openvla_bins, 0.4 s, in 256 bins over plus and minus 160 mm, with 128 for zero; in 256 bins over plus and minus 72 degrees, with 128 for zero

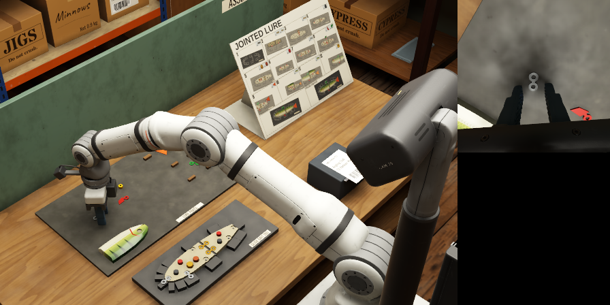R -323 161 1776, 0 76 65, -2 -65 76, 29. Base. Camera 1312, 0 -75 -66

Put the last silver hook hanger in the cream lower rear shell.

129 128 129 128 128 128 22 128 128 128
